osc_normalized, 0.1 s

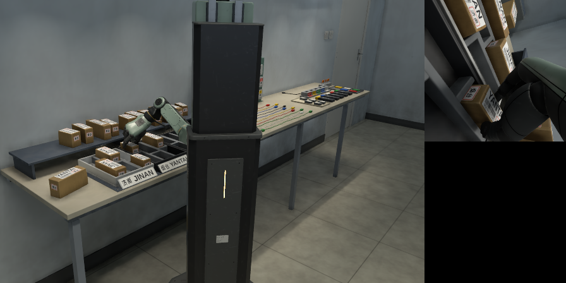R 466 375 -8, 41 39 -82, -68 73 1, 27, tips 20 24 148, 19 87 150, 8 54 76, -13 52 67. Base. Camera -1389 237 666, 93 -14 -34, -14 -99 3

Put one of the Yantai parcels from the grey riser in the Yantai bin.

[0.000, 0.000, 0.025, 0.000, 0.000, 0.000, 0.51, -0.001, -0.006, 0.002, -0.001, 0.008, 0.001, 0.000, 0.000, 0.000, 0.000, 0.000, 0.000, 0.000, 0.000, 0.000]
